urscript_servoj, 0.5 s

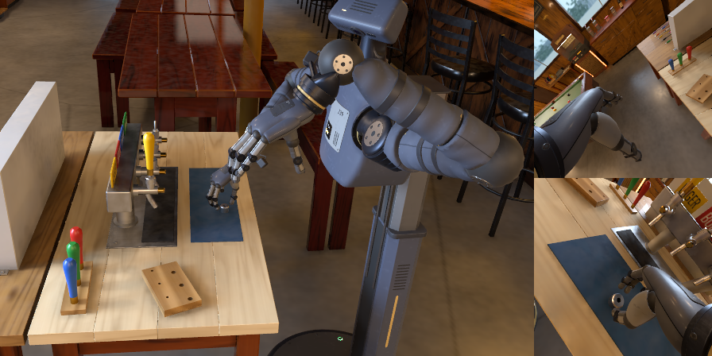R joints -4 73 -41 124 19 -38 47, 364 -285 30, -1 0 -100, 94 34 -1, 39, tips 15 21 124, 23 76 125, 6 74 125, -10 40 66, -21 39 59. L joints 28 110 6 107 108 -81 19, 403 440 528, 0 0 -100, -100 0 0, 96, tips 15 12 123, 21 -106 124, 4 -106 125, -13 -107 122, -28 -104 102. Torso joints 773. Base. Camera 609 1285 969, -21 -86 -47, -98 20 6
servoj([-0.0652, 1.2686, -0.7108, 2.1668, 0.3324, -0.6605, 0.8278]) # right
rq_move(150) # right
set_thumb([0.015, 0.021, 0.124]) # right
set_index([0.023, 0.076, 0.125]) # right
set_middle([0.006, 0.074, 0.125]) # right
set_ring([-0.010, 0.040, 0.066]) # right
set_little([-0.021, 0.039, 0.059]) # right
servoj([0.4858, 1.9168, 0.1017, 1.8749, 1.8797, -1.4080, 0.3248]) # left
rq_move(0) # left
set_thumb([0.015, 0.012, 0.123]) # left
set_index([0.021, -0.106, 0.124]) # left
set_middle([0.004, -0.106, 0.125]) # left
set_ring([-0.013, -0.107, 0.122]) # left
set_little([-0.028, -0.104, 0.102]) # left
set_torso([0.773])
set_base([0.000, 0.000, 0.0000])

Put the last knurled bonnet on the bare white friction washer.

servoj([-0.0718, 1.2369, -0.7197, 2.1314, 0.3095, -0.6454, 0.8177]) # right
rq_move(166) # right
set_thumb([0.015, 0.025, 0.124]) # right
set_index([0.023, 0.069, 0.125]) # right
set_middle([0.006, 0.069, 0.125]) # right
set_ring([-0.010, 0.040, 0.067]) # right
set_little([-0.022, 0.040, 0.059]) # right
set_base([0.000, 0.000, 0.0002])
